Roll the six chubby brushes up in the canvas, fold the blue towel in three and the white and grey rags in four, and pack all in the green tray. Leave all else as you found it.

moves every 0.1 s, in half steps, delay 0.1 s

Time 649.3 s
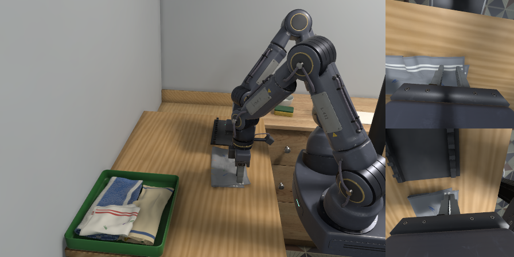C527 R548670547500600500599500486003e593551569 L543670503500600500493500400030e573551462

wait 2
R502502499
R502502501
hold
R503502503
hold
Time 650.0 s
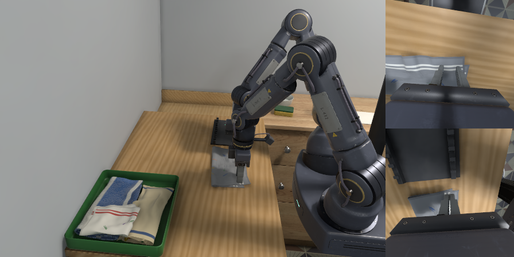C527 R548670548500600500599500486003e593551569 L543670503500600500493500400030e573551462

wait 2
L501502498
L501502496
L500502492
R502502499 L501502489
L500502485
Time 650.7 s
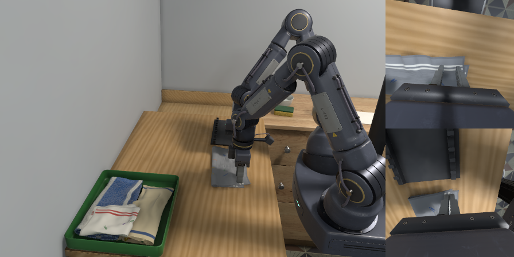C527 R548670548500600500599500486003e593551569 L543670503500600500493500400030e573551462

L500502484
L500502484
L501502487
L501502489
